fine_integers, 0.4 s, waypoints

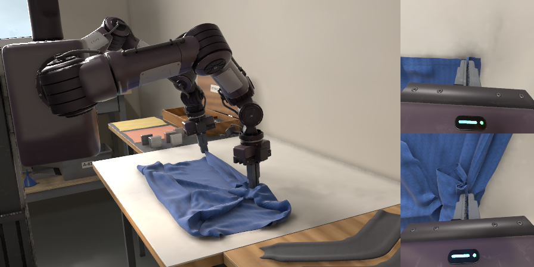R 563 -18 854, 1 0 -100, 93 38 1, 4. L 567 401 862, 15 1 -99, 99 -7 15, 3. Base. Camera 9 -1168 1307, 32 92 -22, 94 -34 -8
56288,-1768,85361,17517,26050,111,390,56739,40086,86196,22219,20721,1763,294,0,0,0

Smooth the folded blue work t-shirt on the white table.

56229,-1750,85294,17513,26053,92,2390,56739,40094,86202,22216,20725,1772,592,8,-4,-2
